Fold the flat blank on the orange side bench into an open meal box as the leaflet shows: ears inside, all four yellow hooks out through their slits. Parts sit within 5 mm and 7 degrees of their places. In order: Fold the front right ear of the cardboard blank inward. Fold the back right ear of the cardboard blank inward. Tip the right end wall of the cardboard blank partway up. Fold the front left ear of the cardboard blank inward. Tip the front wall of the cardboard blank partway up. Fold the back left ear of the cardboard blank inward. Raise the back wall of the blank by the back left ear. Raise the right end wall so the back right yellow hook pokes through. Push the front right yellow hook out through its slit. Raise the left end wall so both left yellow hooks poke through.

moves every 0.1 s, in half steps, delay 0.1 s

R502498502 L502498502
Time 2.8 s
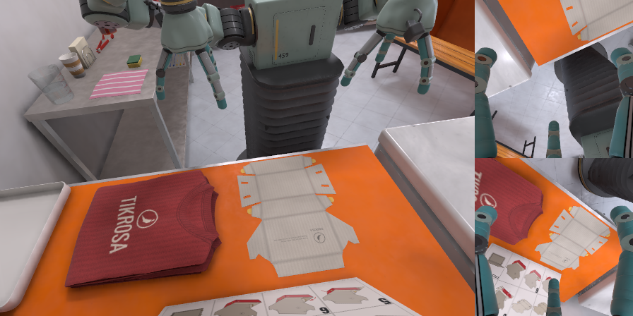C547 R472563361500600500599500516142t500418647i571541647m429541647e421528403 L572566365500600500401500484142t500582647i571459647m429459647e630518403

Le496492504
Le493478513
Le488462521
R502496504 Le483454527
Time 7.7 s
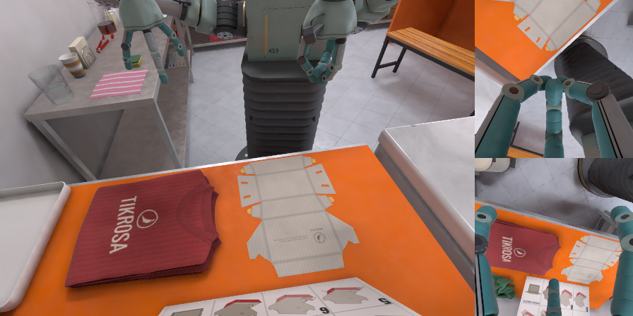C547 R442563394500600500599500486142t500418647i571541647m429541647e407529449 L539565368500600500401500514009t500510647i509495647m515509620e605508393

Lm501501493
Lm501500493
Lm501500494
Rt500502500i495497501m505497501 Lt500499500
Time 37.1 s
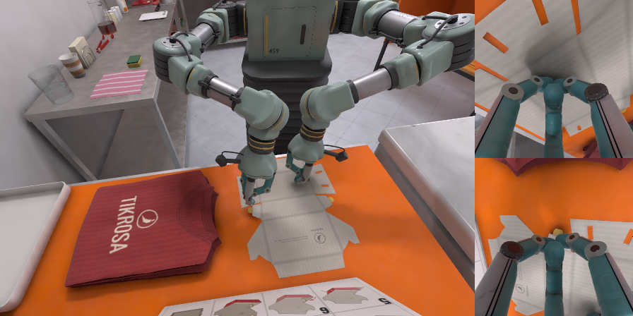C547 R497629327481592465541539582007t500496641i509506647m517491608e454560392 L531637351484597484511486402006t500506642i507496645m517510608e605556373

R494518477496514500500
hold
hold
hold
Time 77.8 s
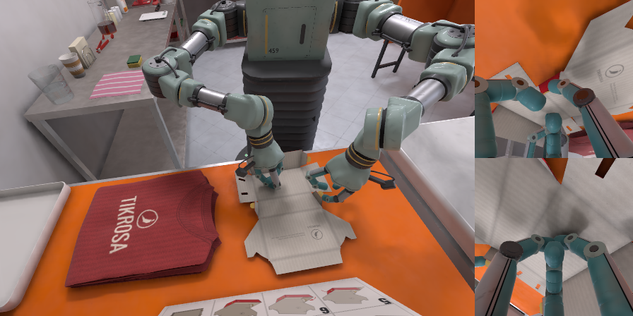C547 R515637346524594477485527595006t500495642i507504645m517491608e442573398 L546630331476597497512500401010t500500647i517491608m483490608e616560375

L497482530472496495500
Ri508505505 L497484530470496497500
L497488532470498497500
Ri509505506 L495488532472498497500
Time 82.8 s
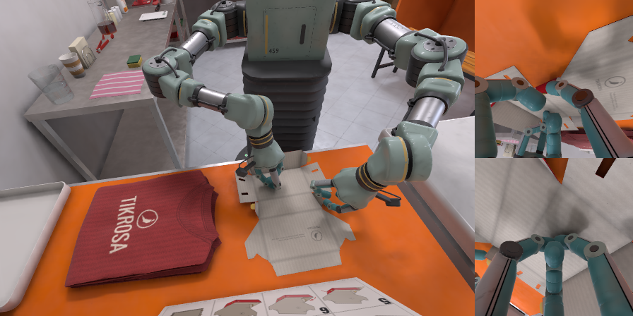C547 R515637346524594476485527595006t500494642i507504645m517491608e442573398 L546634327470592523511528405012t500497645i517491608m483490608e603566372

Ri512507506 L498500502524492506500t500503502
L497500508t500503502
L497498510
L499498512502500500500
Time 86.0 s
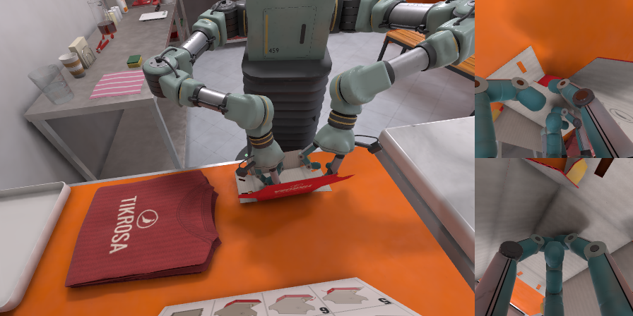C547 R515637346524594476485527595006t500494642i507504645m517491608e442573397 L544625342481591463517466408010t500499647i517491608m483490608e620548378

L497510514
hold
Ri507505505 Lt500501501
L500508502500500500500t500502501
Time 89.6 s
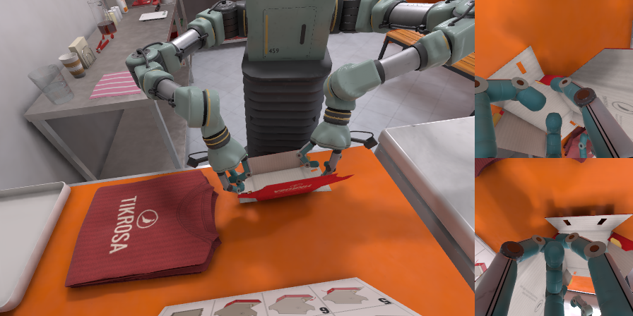C547 R491623337529594480553502585007t500496641i509505647m517491608e431570405 L544625342482589458518460410011t500503648i517491608m483490608e620548378

Lt500496498
Lt500496498
hold
Lt500497499
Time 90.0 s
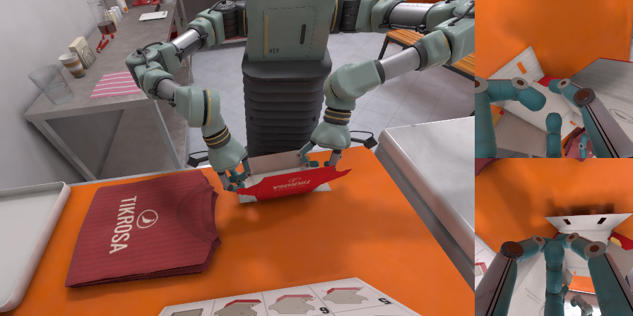C547 R491623337529594480553502585007t500496641i509505647m517491608e431570404 L544625342482589458518461410010t500500646i517491608m483490608e620548378

hold
Lt500499500
Rt500501502i499500500m500500504 Lt500501501
Rt500513499i503503504m496502520 Lt500502502
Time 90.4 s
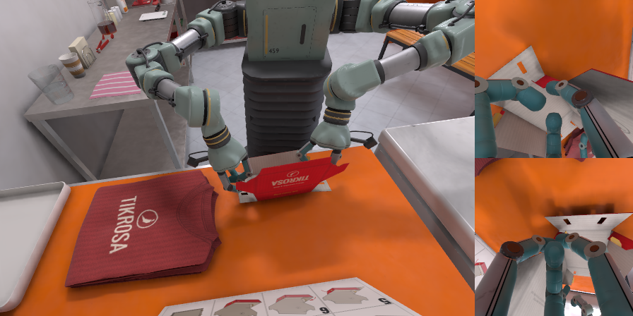C547 R491623337529594480553502585007t500496642i509506647m517491609e431570404 L544625343482589458518461410012t500497645i517491608m483490608e620548378

Rt500526495i507507507m483509537 Lt500503502
Rt500533488i502505506m475513537
Rt500527488i503505504m472513527 Lt500503502
Rt500526484i498501501m473508519 Lt500503502
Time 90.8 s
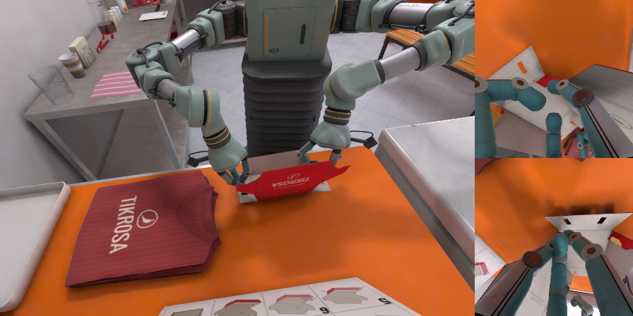C547 R491623337529594480553502585015t500508647i516515655m517503639e431570404 L544625343482589458518461410010t500499646i517491608m483490608e620548378

Rt500521487i499498500m482504512
Ri498495499m487502507
Rt500511493i493492490m481505504
Rt500500499i493490473m476501489 Lt500498499
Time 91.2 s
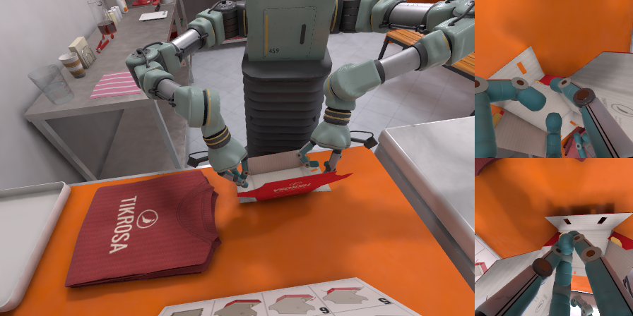C547 R491623337529594480553502585021t500511646i517519656m518508640e431570404 L544625342482589458518461410011t500503649i517491608m483490608e620548378

Rt500493501i499493458m471503473
Rt500490502i503496464m472505476 Lt500497498
Rt500493502i503498478m481506486 Lt500496498
Rt500495501i504499491m492503495 Lt500496498
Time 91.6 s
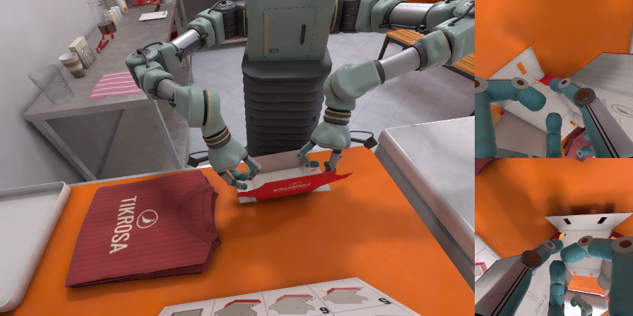C547 R491623337529594480553502585006t500502648i514510613m490510609e431570404 L544625342482589458518460410011t500502647i517491608m483490608e620548378

Rt500496500m495500499
Rt500498499i502500497m496500500 Lt500497498
R502500500m497500500 Lt500498499
R504506496
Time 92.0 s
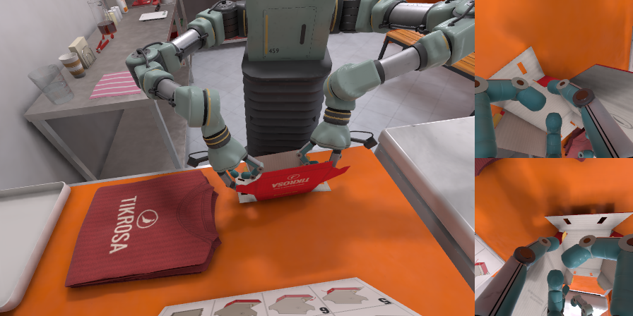C547 R491623337529594480553502585009t500499647i516509609m485510608e431570404 L544625342482589458518461410011t500498645i517491608m483490608e620548378

R509512495 Lt500500501
R509516493500502500500 Lt500501501
R511518493m499499501 Lt500502502
R510524497 Lt500503502
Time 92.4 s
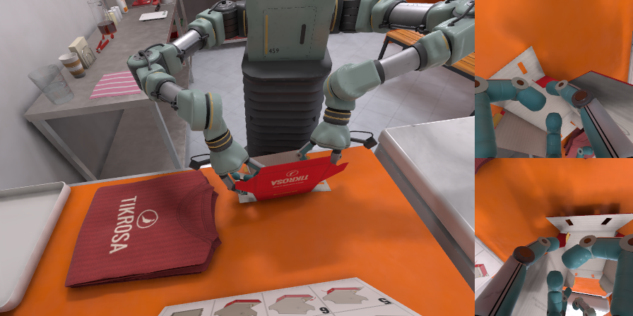C547 R493626336529594480554502584009t500500647i517510608m484510608e432571403 L544625343482589458518461410011t500497645i517491608m483490608e620548378

R512528499 Lt500504502
R510526503
R508518505 Lt500503502
R505508509
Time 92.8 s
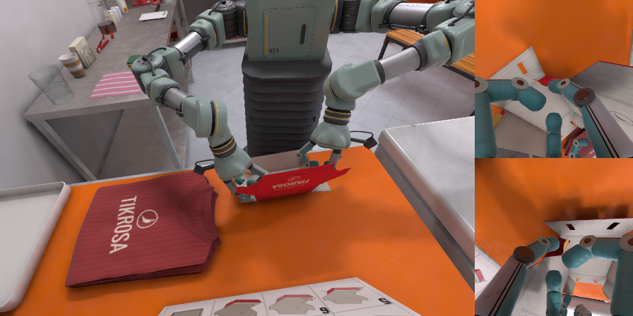C547 R494630335529594480554502584009t500500647i517510608m484509609e434574403 L544625342482589458518461410010t500501647i517491608m483490608e620548378

R503500510
R499498510 Lt500499500
R497496510 Lt500497499
hold
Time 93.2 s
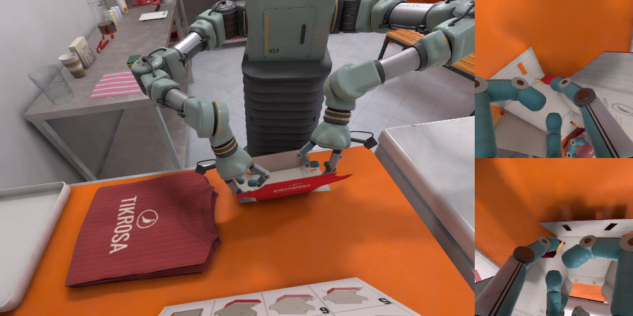C547 R495631337529594480554502584009t500499647i517510608m484509609e433574403 L544625342482589458518461410012t500503649i517491608m483490608e620548378

Lt500496498
Lt500496498
Lt500496497
Lt500496498
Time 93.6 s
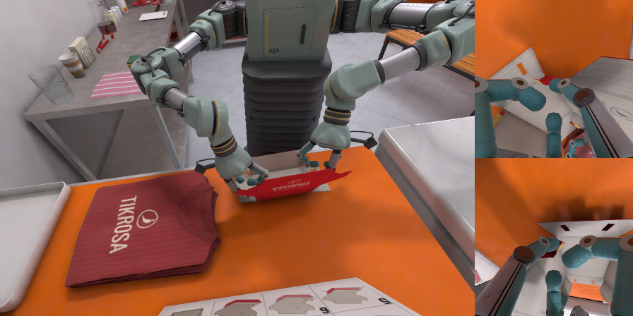C547 R494631337529594480554502584009t500499647i517510608m484509609e433574404 L544625342482589458518461410010t500501647i517491608m483490608e620548378

hold
hold
hold
Lt500501501
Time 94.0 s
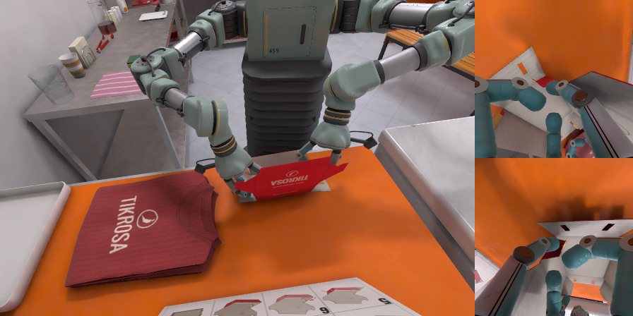C547 R494630337529594480554502584009t500499647i517510608m484509609e433574404 L544625343482589458518461410012t500497645i517491608m483490608e620548378

Lt500502502
R498496502 Lt500503502
R496494500 L498506504t500504502
R492488499498498504500 L496506504
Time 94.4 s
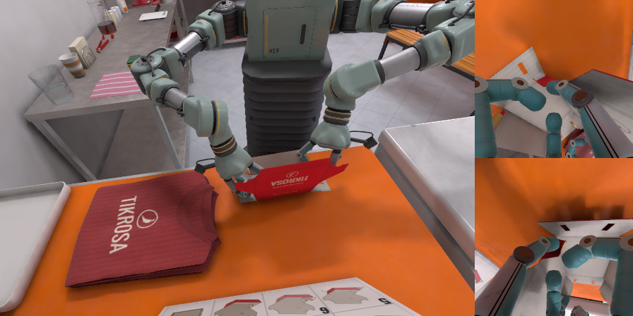C547 R494630337529594480554502584009t500499647i517510608m484509609e432574404 L544625343482589458518461410010t500499646i517491608m483490608e620548378

R490482501495496510500
R486478505490494519500 L496504504t500501501
R481480512485490529500 L496504504
R476488516483488535500
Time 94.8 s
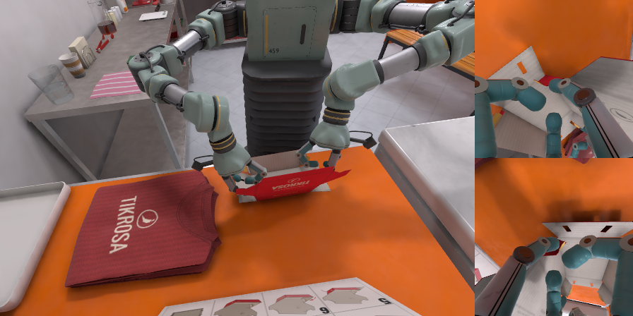C547 R492628337521595476551510585009t500499647i517510608m484509609e432570404 L543625342482589458518461410011t500502648i517491608m483490608e619548378

R474502520480488538500 L495506506t500499500
R476512516483488537500 Lt500498499
R483518512487490531500 Lt500497499
R489516507492494521500 L498506504t500497498
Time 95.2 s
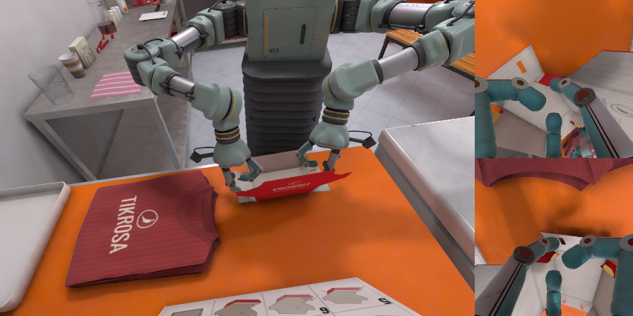C547 R487628339505595468542527587009t500499647i517510608m484509609e431567404 L543625343482589458518461410011t500502648i517491608m483490608e619548377

Lt500497498
Lt500497499
hold
hold
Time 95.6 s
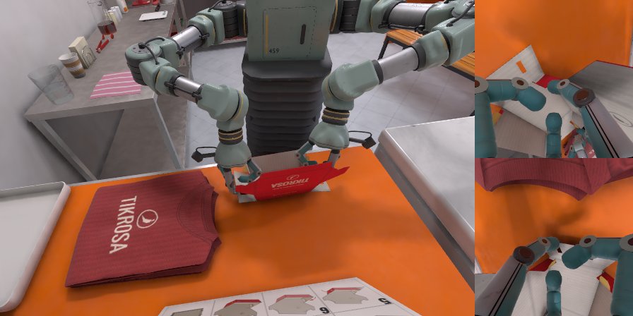C547 R486630340499594466539532587009t500499647i517510608m484509609e432566404 L543625343482589458518461410011t500498646i517491608m483490608e619548377

Rt500498499i492496503m508496503
Rt500486503 Lt500501501
Rt500487502i492495503m508496503 Lt500502501
Rt500493500i492495502m508495502 Lt500503501
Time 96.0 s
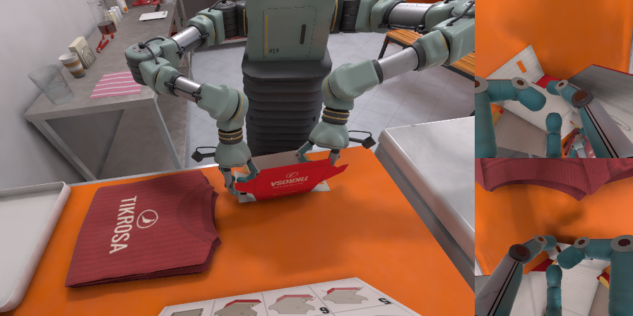C547 R486630340499594466539532587005t500491648i510506611m490506612e432566404 L543625343482589458518461410011t500498646i517491608m483490608e619548377

Rt500500498i492495502m508495502
Rt500504497i492496501m508496501 Lt500502501
Rt500504497i491496501m509497501 Lt500501501
Rt500504497i491497501m510497501 Lt500501501
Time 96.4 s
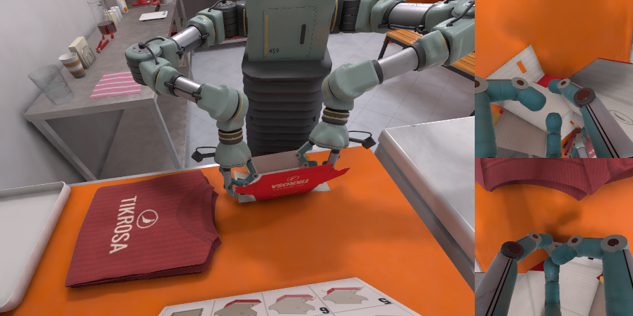C547 R486630340499594466539532587000t500491646i507501619m492501620e432566404 L543625343482589458518461410010t500501647i517491608m483490608e619548377

Rt500504497i490497501m510497501
Rt500504497i490498501m511497498
Rt500503497i490498501m512497495 Lt500499500
Ri490498500m513497492
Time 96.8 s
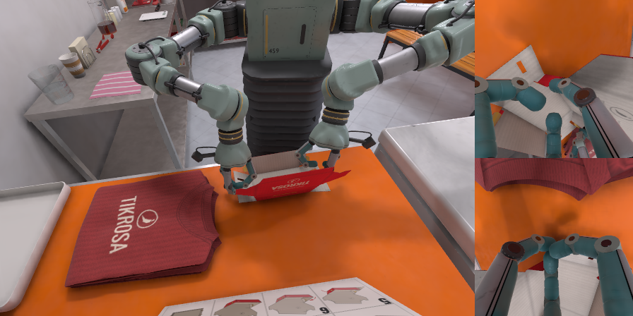C547 R486630340499594466539532587000t500495643i506500627m494499627e432566404 L543625342482589458518461410010t500502647i517491608m483490608e619548377

Ri490498501m513497490
Ri491499501m514497489 Lt500498500
Rt500503498i492500502m513498496
Ri493501503m515498488
Ri494501503m515497486 Lt500498499
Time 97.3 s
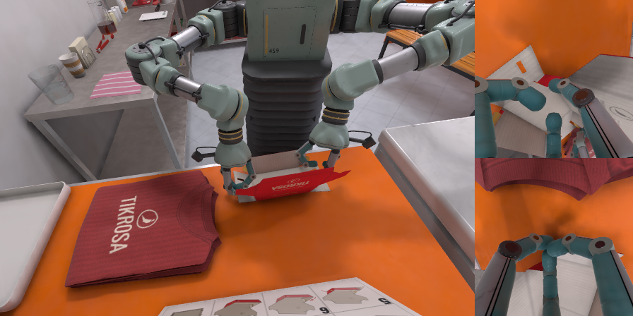C547 R486630340499594466539532587000t500491645i504497631m493497631e432566404 L543625342482589458518461410010t500501648i517491608m483490608e619548377

Rt500505497i495502503m516497486
hold
Lt500499499
hold
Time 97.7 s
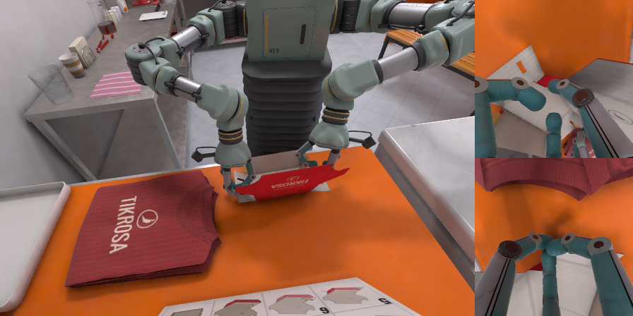C547 R486630340499594466539532587000t500490645i504497631m493497631e432566404 L543625343482589458518461410010t500499646i517491608m483490608e619548377

Ri495503504
hold
hold
Rt500486501i504508508m515499492 Lt500501501
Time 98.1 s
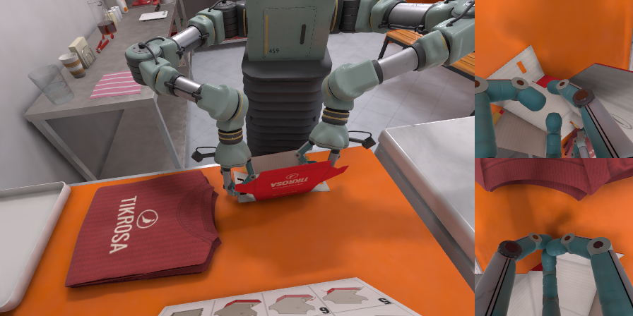C547 R486630340499594466539532587000t500490645i504497631m493497631e432566404 L543625343482589458518461410010t500499646i517491608m483490608e619548377

Ri514513511m516498486
Rt500488500i514513510m516497486
Rt500497498i513511509m515495486 Lt500501501
Rt500501497i510509508 Lt500501501
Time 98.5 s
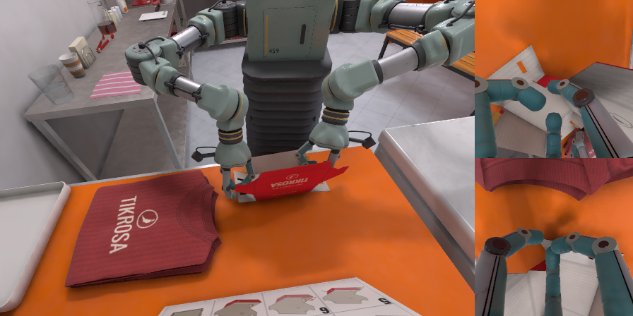C547 R486630340499594466539532587007t500476645i508501633m497501633e432566404 L543625343482589458518461410010t500499646i517491608m483490608e619548377

Rt500503497m514493486 Lt500502501
Rt500504497m513492486
Ri507508507m513492486 Lt500501501
Rt500502498m513492486
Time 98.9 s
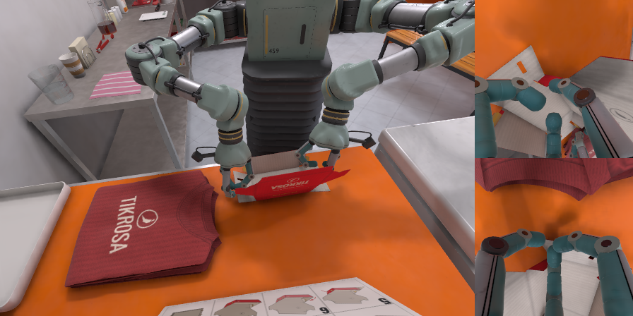C547 R486630340499594466539532587005t500480642i510502634m499501634e432566404 L543625343482589458518461410010t500501647i517491608m483490608e619548377

Rm513492486 Lt500499500
Ri506508507m513492486
Lt500497499
Rm513492486
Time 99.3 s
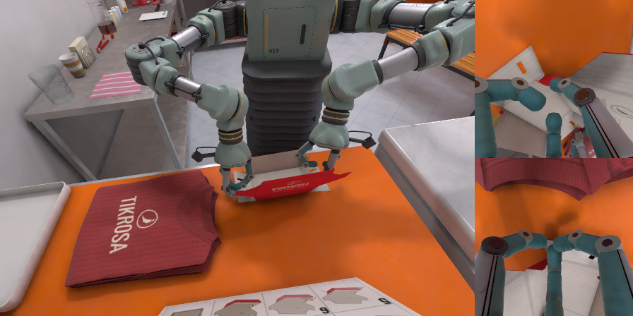C547 R486630340499594466539532587004t500481640i511502634m500501634e432566404 L543625342482589458518461410011t500502648i517491608m483490608e619548377

Lt500497499
Rm513491486 Lt500497499
hold
Rm513491485 Lt500498499
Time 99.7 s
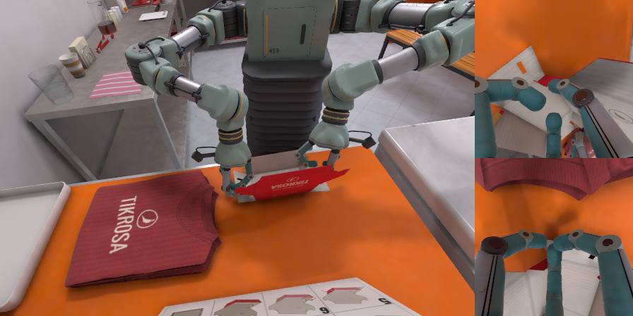C547 R486630340499594466539532587005t500481640i512501634m501500634e432566404 L543625343482589458518461410010t500499647i517491608m483490608e619548377

hold
Rm513492485
Ri500506506 Lt500501500
hold
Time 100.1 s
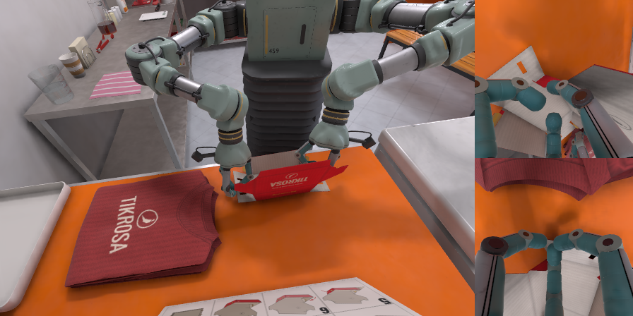C547 R486630340499594466539532587005t500481640i512501634m501500635e432566404 L543625343482589458518461410011t500498646i517491608m483490608e619548377

Ri501506506
Ri502507506m514492485 Lt500502501
hold
hold
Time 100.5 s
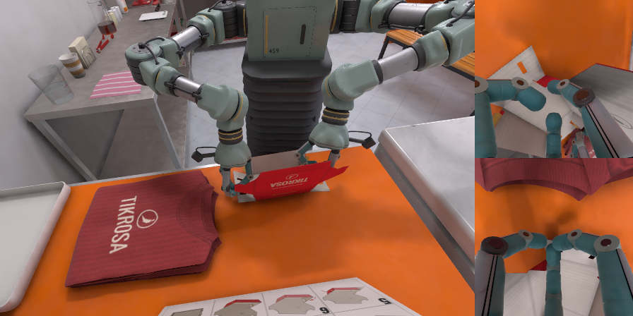C547 R486630340499594466539532587005t500481640i512500635m500499635e432566404 L543625343482589458518461410010t500500646i517491608m483490608e619548377

Rm514492485 Lt500501501
Ri502508506
hold
Rm514492485
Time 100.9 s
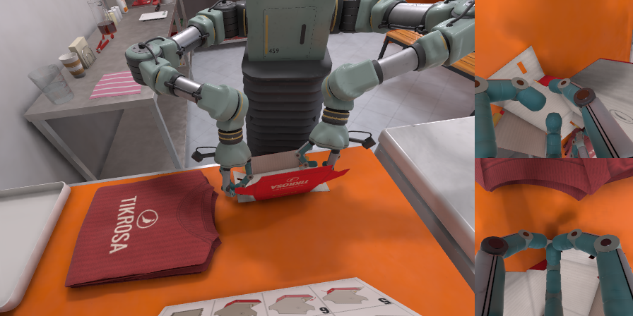C547 R486630340499594466539532587005t500481640i512500635m501499635e432566404 L543625343482589458518461410010t500501647i517491608m483490608e619548377

Ri502508506 Lt500499500
hold
Rm514492485
Lt500498500
R500496502i502508506
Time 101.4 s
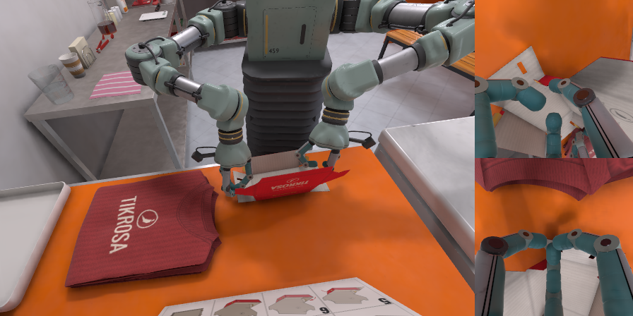C547 R486630340499594466539532587005t500481640i512501635m501499636e432566404 L543625342482589458518461410010t500501647i517491608m483490608e619548377

R500488502502498500500m514492485 L497504506
R497476506504498498500i504504505m506497489 Lt500498499
R493462509508500497500i505503505m503499491 L495506508
R491454515511500495500i505503504m502499492 L493506507
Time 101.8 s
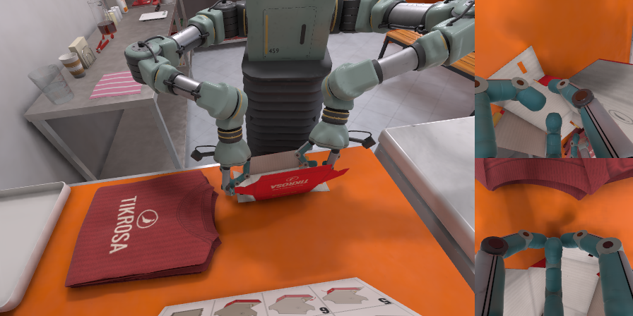C547 R486628340500594467538531587020t500481640i516510643m515491618e432565404 L543625343482589458518461410010t500500647i517491608m483490608e619548377

R488450521513500495500m501499492 L493504509
R488452525513500495500 L493504507
R489462527510500497500i500500501 L495504508t500501500
R492472523508500499500 L495504506
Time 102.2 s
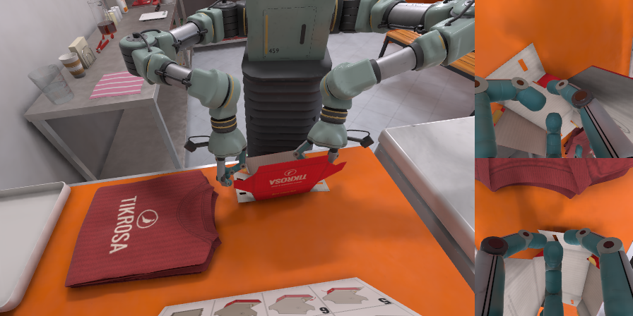C547 R484620344503597474539523589024t500481640i520512646m516490609e430559406 L542625343482589458518461410011t500498646i517491608m483490608e618548377

R495484516 Lt500502501
L498504504t500502501
R500496504
Lt500502501
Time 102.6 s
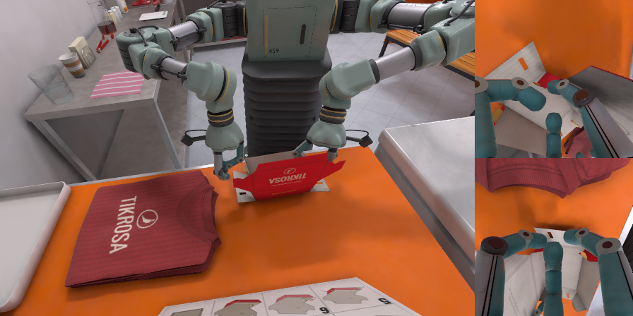C547 R483618346503597476539521590024t500481640i520511647m516490609e429558406 L542625344482589458518461410010t500499646i517491608m483490608e618548377

Lt500502502
Lt500502502
Rt500497502i503501501m498502505
Rt500483507i515508504m484510525 Lt500502501
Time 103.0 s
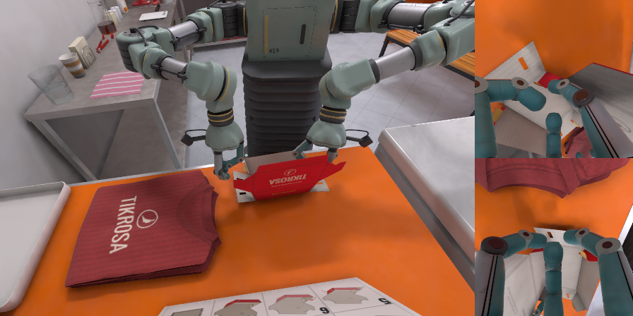C547 R483618346503597476539521590025t500481640i520512647m516490610e429558406 L542625344482589458518461410010t500500647i517491608m483490608e618548377

Rt500462510i533519504m453528541 Lt500502501
Rt500448506i543525500m431540534
Rt500459500i537521496m437536515
Rt500474495m453527497
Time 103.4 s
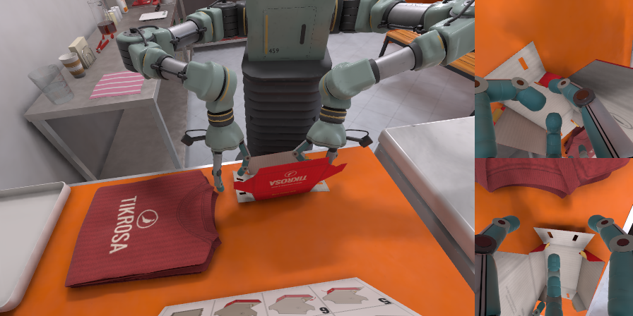C547 R483618346503597476539521590114t500429650i562536650m454527653e429558406 L542625344482589458518461410010t500501647i517491608m483490608e618548377

hold
Rt500495498i503502498
Rt500499500
Rt500507501i499500499m504498500
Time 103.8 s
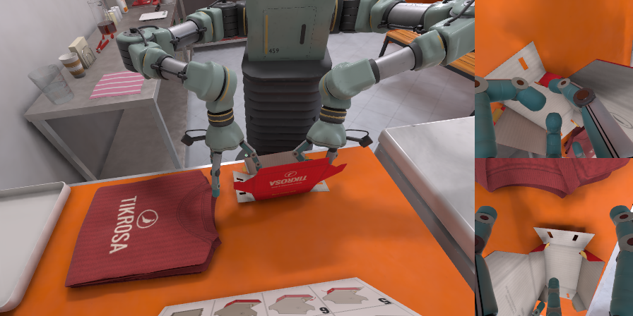C547 R483618346503597476539521590142t500418646i571540647m430540647e429558406 L542625344482589458518461410010t500501647i517491608m483490608e618548377

Rt500521505i487493504m517490505
Rt500531507i479488506m521488505 Lt500500501
Rt500531505i479488505m521488504
Rt500531501i479488502m521488501
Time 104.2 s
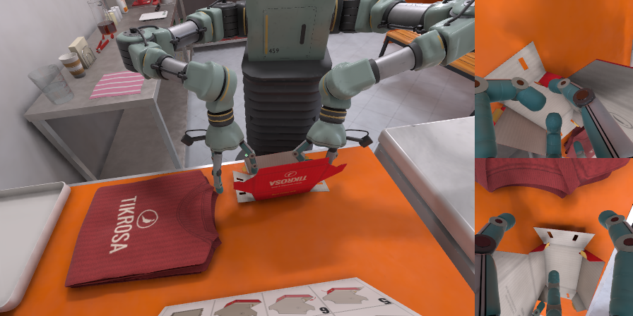C547 R483618346503597476539521590097t500449653i553530652m450529652e429558406 L542625344482589458518461410010t500500647i517491608m483490608e618548377

Rt500531497i479488500m521488499 Lt500500499
Rt500530494i479488498m521488497
Rt500522494i481489498m520488496
Ri483490497m520489494 Lt500501501
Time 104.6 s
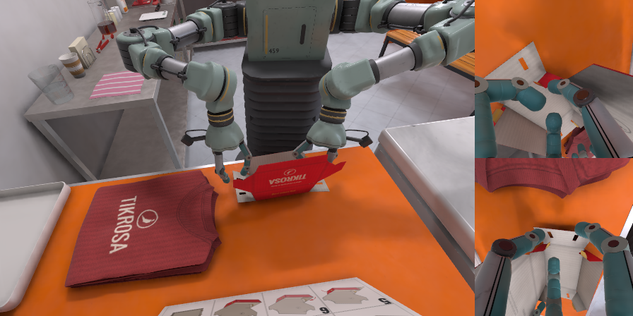C547 R483618346503597476539521590034t500486648i528516651m475514649e429558406 L542625344482589458518461410010t500499646i517491608m483490608e618548377

Ri485491497m519489492
Ri485492496m518490490
Ri490494497m517490489
Rm516491487
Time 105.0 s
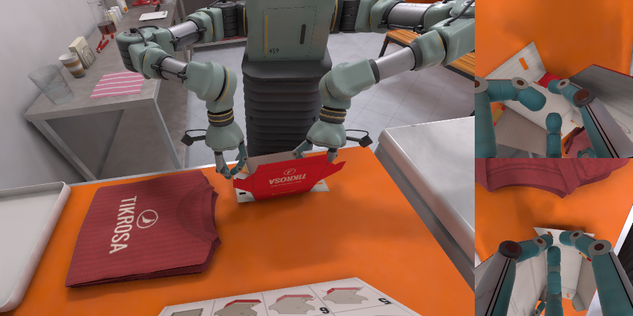C547 R483618346503597476539521590004t500490647i512507648m495503641e429558406 L542625344482589458518461410010t500500646i517491608m483490608e618548377

Rm515491486 Lt500501502
Rm514491486 Lt500502502
R500502496498500498500m510494487
R501510490494500495500m506496490
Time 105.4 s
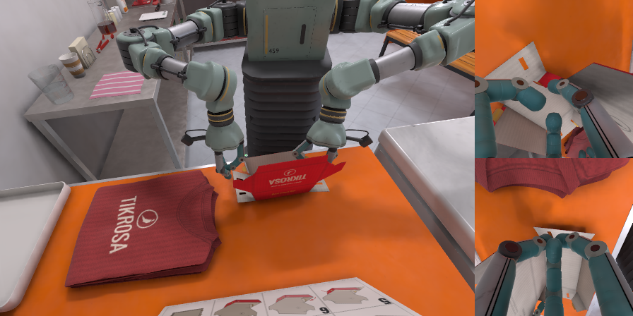C547 R483618346503597476539521590006t500490647i509505647m511493626e429558406 L542625344482589458518461410010t500500647i517491608m483490608e618548377

R503522484491500493500m504498491 L498506502
R504534480487498491500m502499492e492536503
R506542478485498489500m501499493e489540507 L498506502t500501500
R506544478483498486500m501500493e487544507
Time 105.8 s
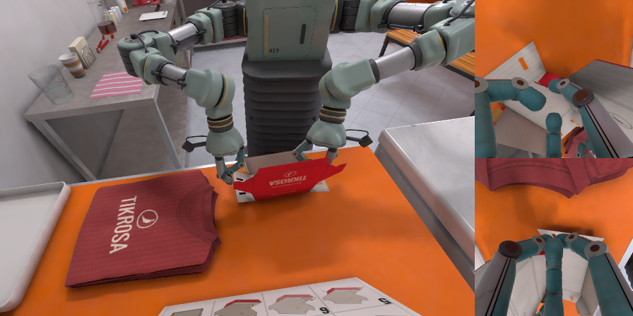C547 R484623342508595470540525588010t500490647i509505647m516491613e427563407 L542625344482589458518461410010t500501647i517491608m483490608e618547377

R505542484485500489500e489548509 Le494504499
R505532490487500491500m500500497
R505522494491500493500t500501499
R502522500t500502498
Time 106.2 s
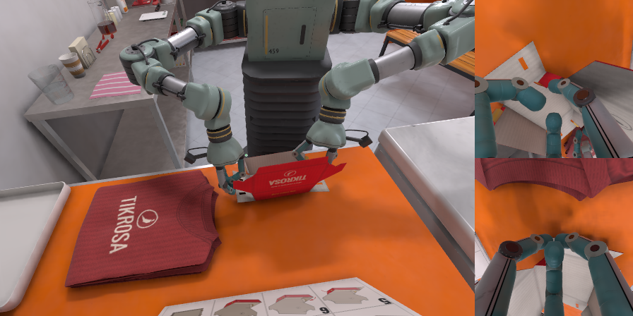C547 R485629340513592464541529587010t500490647i509505647m517491609e426568408 L541625344482589458518461410010t500500647i517491608m483490608e617547377

R502520502t500503498
R504514502t500503498
R506508503 Lt500500501
R508500503t500502498
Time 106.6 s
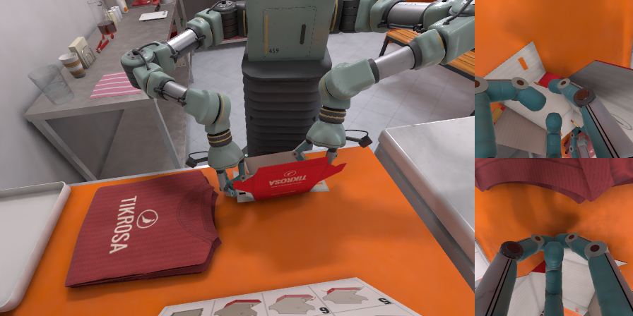C547 R485633340514592462541529586008t500493644i509505647m517490608e425572409 L541625344482589458518461410010t500500647i517491608m483490608e617547377

R508490503
R512482503500500498500t500503496i499500500 L500506502
R516476503t500502497i498501500
R520472504500498496500t500501497 Lt500502501
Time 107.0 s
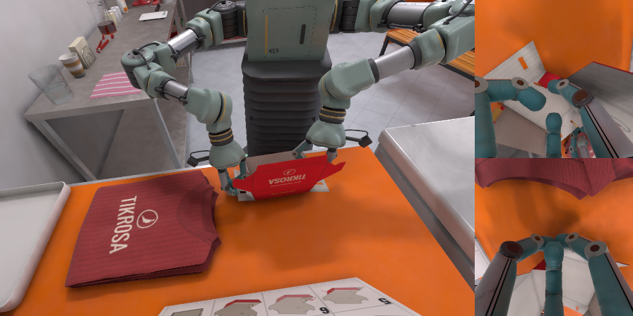C547 R487631340515591462541529586007t500494641i509505647m517490608e426571409 L541625344482589458518461410010t500499647i517491608m483490608e617547377

R518476504t500501497i499500500
Rt500504496i500499500
Rt500502499
Rt500501501
